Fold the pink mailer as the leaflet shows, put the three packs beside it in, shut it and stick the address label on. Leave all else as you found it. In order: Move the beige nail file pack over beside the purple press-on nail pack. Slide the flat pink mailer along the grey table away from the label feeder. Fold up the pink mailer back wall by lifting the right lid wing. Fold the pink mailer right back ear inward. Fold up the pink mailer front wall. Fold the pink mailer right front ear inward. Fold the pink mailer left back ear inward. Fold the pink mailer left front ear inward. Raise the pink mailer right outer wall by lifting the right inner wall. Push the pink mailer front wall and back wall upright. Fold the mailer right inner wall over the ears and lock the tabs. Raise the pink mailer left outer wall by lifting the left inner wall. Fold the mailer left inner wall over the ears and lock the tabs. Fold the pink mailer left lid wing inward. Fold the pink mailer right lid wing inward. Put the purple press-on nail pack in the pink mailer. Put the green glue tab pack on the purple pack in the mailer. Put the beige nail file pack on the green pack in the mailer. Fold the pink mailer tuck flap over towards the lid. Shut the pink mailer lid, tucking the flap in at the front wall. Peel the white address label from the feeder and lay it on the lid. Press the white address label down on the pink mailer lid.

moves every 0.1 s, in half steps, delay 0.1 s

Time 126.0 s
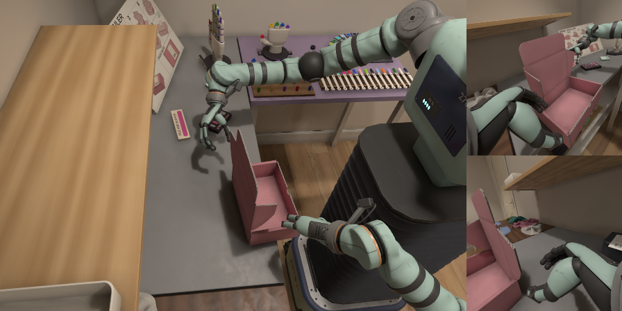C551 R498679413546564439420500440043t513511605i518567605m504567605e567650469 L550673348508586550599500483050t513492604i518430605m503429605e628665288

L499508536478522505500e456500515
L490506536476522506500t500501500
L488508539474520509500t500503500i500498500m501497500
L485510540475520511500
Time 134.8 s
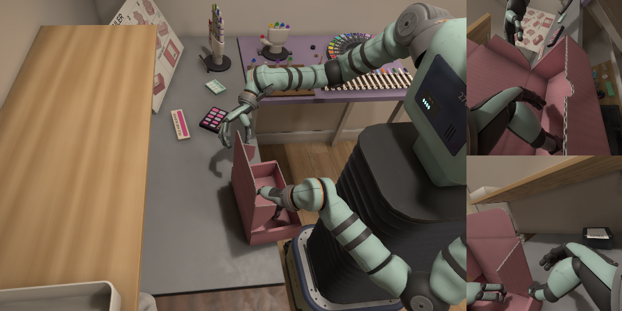C551 R510672407518557420403500478038t513514604i518564605m504564605e590662479 L529699371481598492582512444066t513500605i517421606m504422605e604666305

R494490547504500501500 L497494485508492515500t500489500i500506500m500504500
R494492547506500502500t500497500i500503500m500503500 L494496485507492514500t500498500i500501500m500501500
R491494545513500503500 L485498487505496507500t500502500
R489494541522500505500 L471498491
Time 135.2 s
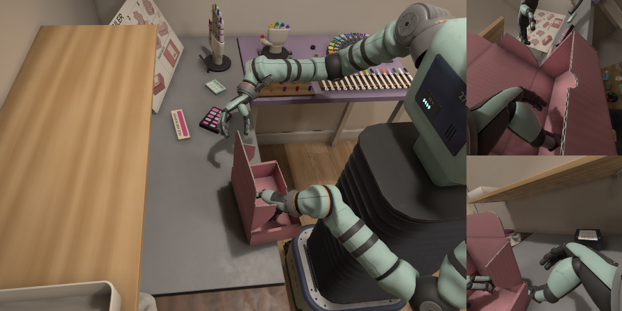C551 R509671416518559421403500478041t512512604i518566605m504566605e591659485 L528699368473596496583522449057t513494605i517424606m504424605e609667303

R489494535529500506500t500497500i500503500m500503500 L454498495502500501500
R491494526530500507500 L441498495
R494494513520500504500 L436496495
L436494498
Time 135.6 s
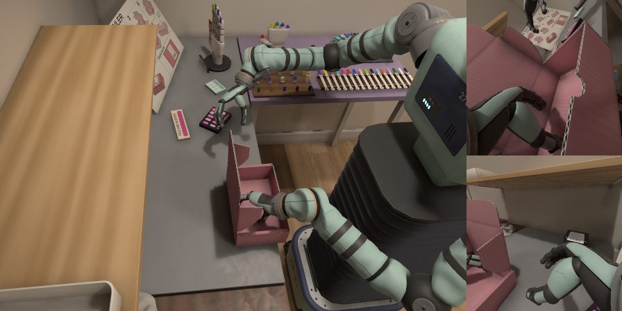C551 R506671426515575435403500478048t512509604i518570605m504570605e588654490 L518699367471596498583524450061t513498605i517423606m504424605e602665304

L456496499
L480496499
hold
hold
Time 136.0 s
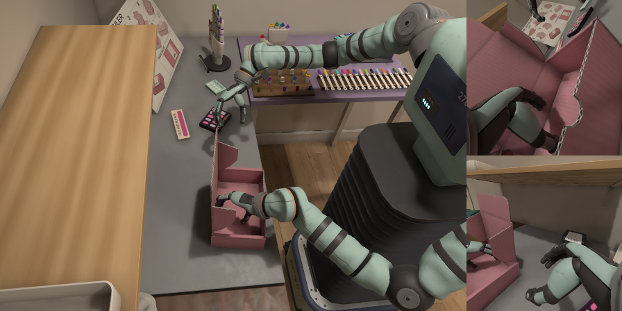C551 R506671427514577437403500478050t512508604i518570605m504571605e587653491 L508699367471596498583524450062t513498605i517423606m504424605e595661306

hold
hold
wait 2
L505498497
hold
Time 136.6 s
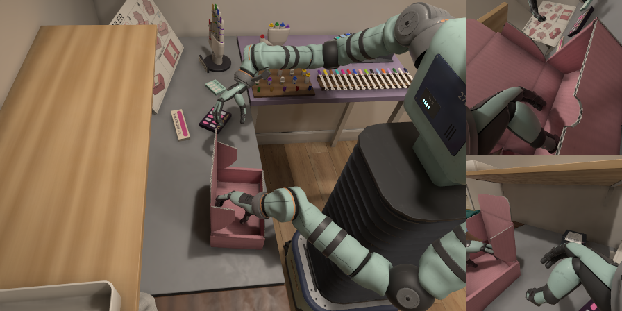C551 R506671427514577437403500478050t512508604i518570605m504571605e587653491 L508699367471596498583524450062t513498605i517423606m504424605e595661307

hold
hold
R498506514510510503500t500497500i500503500m500502500 L520460498
R495514530520518504500t500498500i500502500e512504505 L538424498
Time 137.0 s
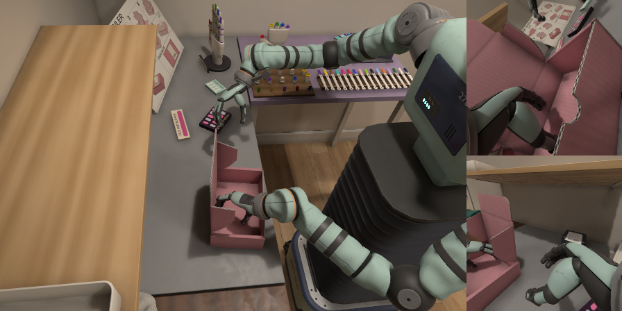C551 R506671427514577438402500479050t512508604i518570605m504571605e587653491 L509698366471596498583524450062t513498605i517423606m504424605e595661306

R496514536523522504500t500496500i500504500m500504500 L541428498501498496500
R494514535521522502500t501498500i500502500m500502500 L534444497502494491500
R493516533523522501500t501495500i500505500m500505500 L527456496506488481500e490494502
R492516535523522501500t500498500i500502500m500502500 L524466494509484474500
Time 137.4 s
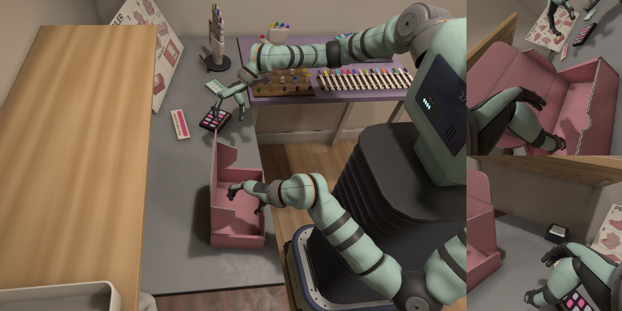C551 R504675436503587451400500495057t513505604i518574605m504574605e590653492 L516684366475597498586521453062t513498605i517423606m504424605e597661303

R492514535523522501500t500494500i500505500m500506500 L526472488514484478500
R493514533524522499500t500498500i500501500m500502500 L531476476517486486500
R493514533523524498500t500494500i500506500m500506500 L538480446518492497500
R493514533523524498500t500498500i500502500m500501500 L540484416518494507500
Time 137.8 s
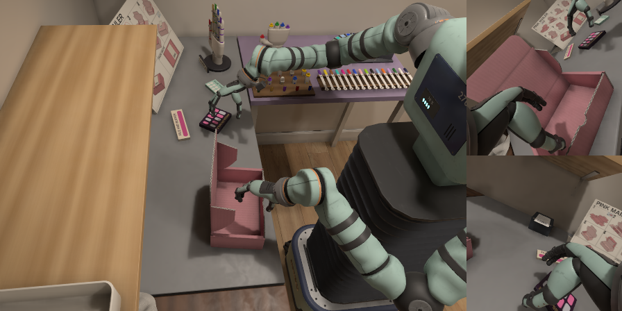C551 R501679443496593465401500510065t513500604i518578606m504579605e590653492 L522679363489599506592512464062t513498605i517423606m504424605e598662303

R494514532524522497500t500494500i500506500m500506500 L529484407518496507500
R493516533524522494500t500498500i500501500m500502500 L512484408517496501500
R489518535522522492500t500494500i500505499m500506500 L491484411515498497500
R489516535521522494500t500498500i499502500m500502500 L477484415512500495500
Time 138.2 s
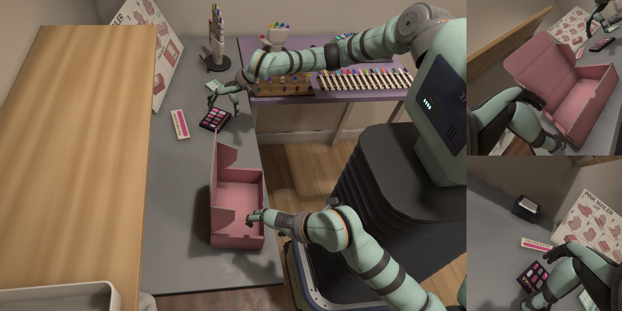C551 R500684452495598482404500528075t513495604i518584606m504583605e588654490 L527675344485597519593520470062t513498605i517423606m504424605e612660287

R490516533521520494500t500495499i500506499m500506500 L466486422512500492500
R494514529519518493500 L462486431512498492500
R497508519512512495500i500502499 L472488453
R498500509504506498500 L487492478503500500500
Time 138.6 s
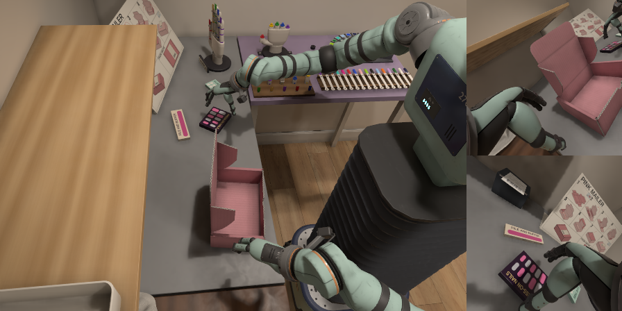C551 R497688460499600498409500542081t512491604i518588605m503589605e584654486 L520673327491595528594518472062t513498605i517423606m504424605e611651277

L498496493
hold
hold
hold
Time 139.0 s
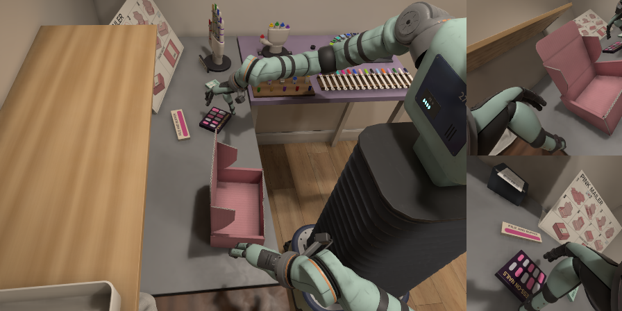C551 R497688461500600499411500545081t512490603i518586605m503590605e584654486 L518672324491595530594518472062t513498605i517423606m504424605e610650276

hold
hold
L502496501
R503496503 L502496504
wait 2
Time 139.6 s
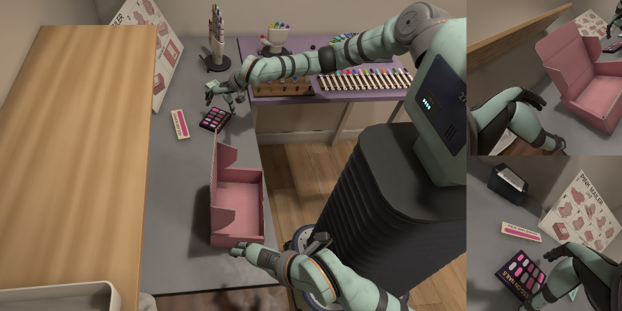C551 R497688461500600500411500545081t512490603i518586605m503590605e584654486 L518672325491595530594518472062t513498605i517423606m504424605e610650277

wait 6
R492516501
R480534502503500500500
R483534501 L501498498
R492526501
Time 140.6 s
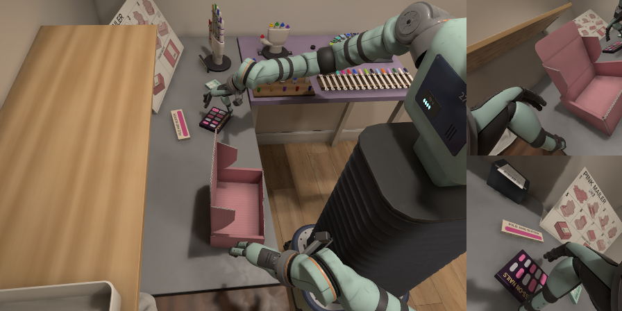C551 R494693461500600500411500545081t512490603i518586605m503590605e582654484 L518672325491595530594518472062t513498605i517423606m504424605e610650277

R497526500499500502500
R502530501
R503528500
R503520500
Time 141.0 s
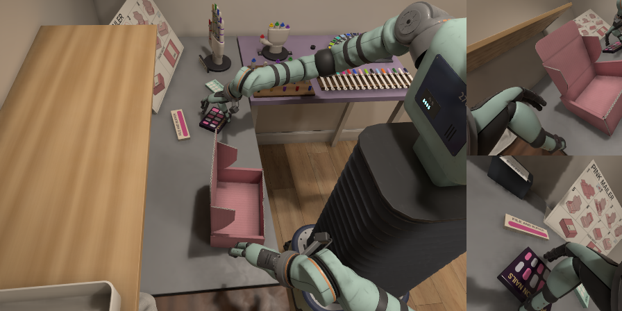C551 R493700461500600500411500545081t513490603i518586605m503590605e582655483 L518672325491595530594518472062t513498605i517423606m504424605e610650277

R503510500
hold
hold
Rt500502501i500501500m500498500
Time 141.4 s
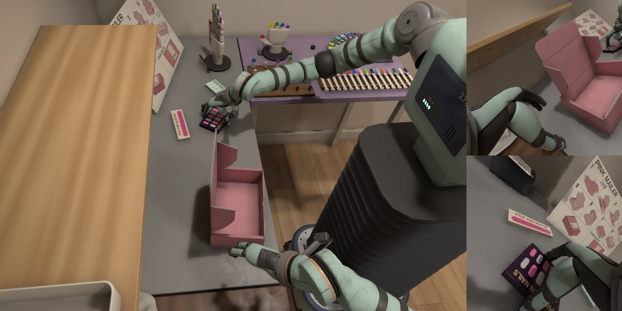C551 R493703461500600500411500545081t512490603i518587605m503590605e583656482 L518672325491595530594518472062t513498605i517423606m504424605e610650277

hold
Rt500504501i500498500m500497500
Rt500505501i500499500m500499500
Rt500509502i500496501m500498500
Rt500504500i500496500m500495500
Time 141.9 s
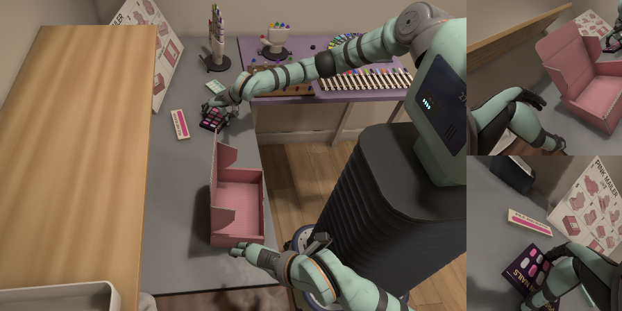C551 R493703461500600500411500545079t513495605i518585605m504587605e583656482 L518672325491595530594518472062t513498605i517423606m504424605e610650277

hold
Ri500499500m500500501
Rt500506501i500498501m500500501
Rt500510502i500495502m500499500
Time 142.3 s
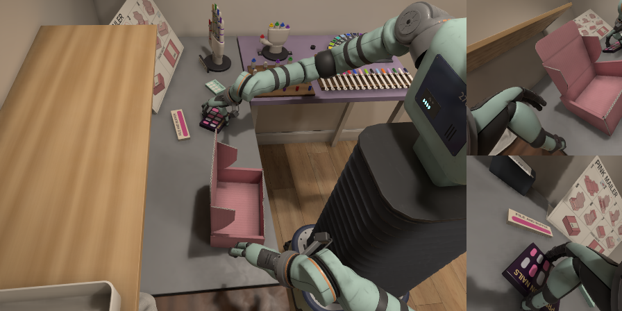C551 R493703461500600500411500545074t513497604i518583605m504584606e583656482 L518672325491595530594518472062t513498605i517423606m504424605e610650277

Rt500510502i500493502m500497500
Rt501510501i500491501m500496500
Rm500497500
hold
Ri499494501
hold
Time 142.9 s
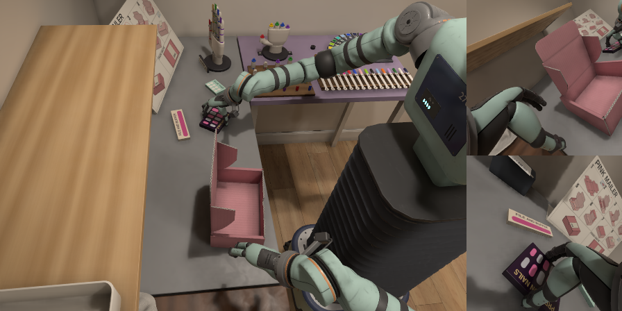C551 R493703461500600500411500545070t513499605i518581606m504583606e583656482 L518672325491595530594518472062t513498605i517423606m504424605e610650277

hold
R503478500
R507458501
R516438500
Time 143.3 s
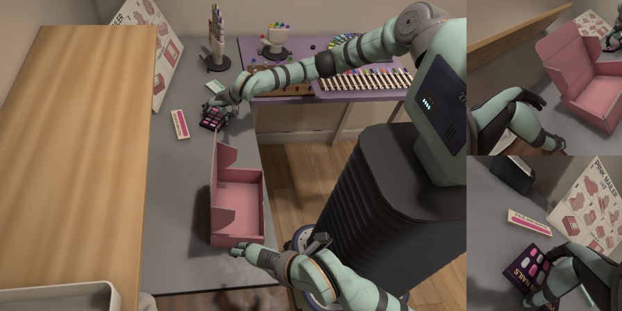C551 R493702461500600500411500545071t513499605i517582606m503583606e583656482 L518672325491595530594518472062t513498605i517423606m504424605e610650277

R523428498e503490518
R530442489500496500500
R537462478502492501500
R540472465502488501500
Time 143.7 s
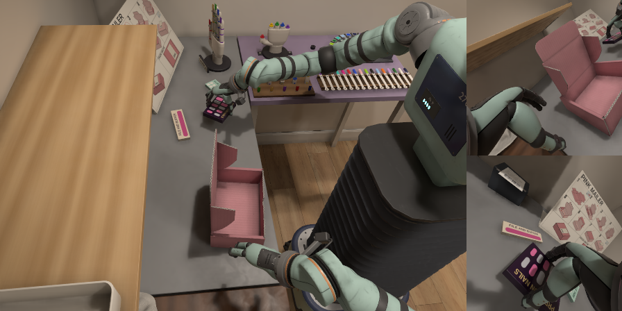C551 R498688460499600500410499544071t513499605i517582606m503583606e584654486 L518672325491595530594518472062t513498605i517423606m504424605e610650277

R544476451500484503500
R546478439502480504500
R549480429502476504500
R550482419500474506500
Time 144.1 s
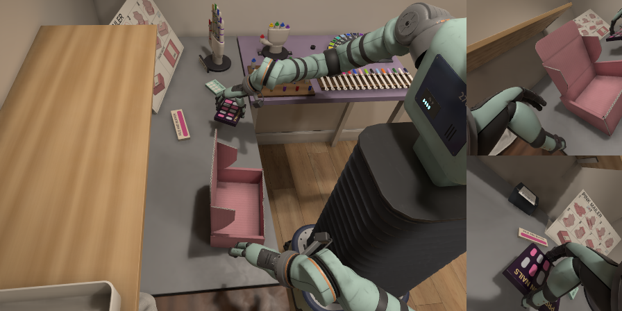C551 R507683450496600501406496533071t513499605i517582606m503583606e589657486 L518672325491595530594518472062t513498605i517423606m504424605e610650277

R551484412502474507500t499509501i500493501e504514483
R549486408502472507500
R547488404500472506500
R544488401499474504500
